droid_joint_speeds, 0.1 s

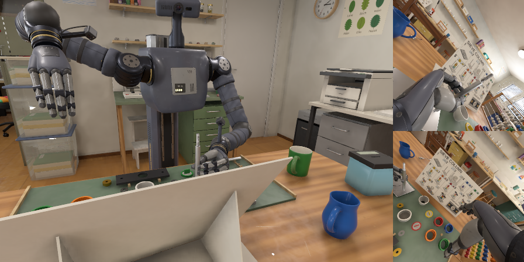R joints 43 121 -36 118 109 -52 10, 386 -473 300, 0 0 -100, 100 0 0, 96, tips 15 -12 123, 21 106 124, 4 106 125, -13 107 122, -28 104 102. L joints 29 9 -61 93 -31 -18 149, 521 -187 125, 12 -99 0, -99 -12 0, 9, tips 15 -35 124, 23 -59 125, 7 -60 125, -10 -43 56, -22 -42 50. Torso joints 593. Base. Camera 977 -500 411, -79 53 -31, 55 84 2

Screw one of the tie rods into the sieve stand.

[0.00, 0.00, 0.00, 0.00, 0.00, 0.00, 0.00, 0.00, 0.000, 0.000, 0.000, 0.000, 0.000, 0.000, 0.000, 0.000, 0.000, 0.000, 0.000, 0.000, 0.000, 0.000, 0.000, 0.00, 0.00, 0.00, 0.00, 0.00, 0.00, 0.00, 1.00, 0.000, 0.000, 0.000, 0.000, 0.000, 0.000, 0.000, 0.000, 0.000, 0.000, 0.000, 0.000, 0.000, 0.000, 0.000, 0.000, 0.000, 0.000, 0.00]
